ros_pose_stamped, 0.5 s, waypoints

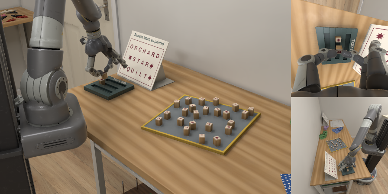R 324 441 77, 14 7 -99, 87 46 16, 12, tips 0 -19 158, 30 102 174, 0 16 160, -30 99 175. Base. Camera 45 -1201 748, 24 87 -44, 95 -30 -5
pose: {position: {x: 0.3240, y: 0.4412, z: 0.0774}, orientation: {x: 0.515, y: 0.854, z: 0.066, w: 0.041}}
gripper: {position: 0.0118}
thumb: {thumb_x: 0.0000, thumb_y: -0.0195, thumb_z: 0.1581}
index: {index_x: 0.0303, index_y: 0.1016, index_z: 0.1742}
middle: {middle_x: 0.0000, middle_y: 0.0156, middle_z: 0.1604}
ring: {ring_x: -0.0303, ring_y: 0.0992, ring_z: 0.1751}
base: {forward: 0.0000, left: 0.0000, turn_left: 0.000}

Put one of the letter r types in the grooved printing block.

pose: {position: {x: 0.3234, y: 0.4446, z: 0.0720}, orientation: {x: 0.514, y: 0.854, z: 0.069, w: 0.039}}
gripper: {position: 0.0000}
thumb: {thumb_x: 0.0000, thumb_y: -0.0145, thumb_z: 0.1558}
index: {index_x: 0.0303, index_y: 0.1082, index_z: 0.1696}
middle: {middle_x: 0.0000, middle_y: 0.0079, middle_z: 0.1567}
ring: {ring_x: -0.0303, ring_y: 0.0990, ring_z: 0.1752}
base: {forward: 0.0001, left: 0.0000, turn_left: 0.000}
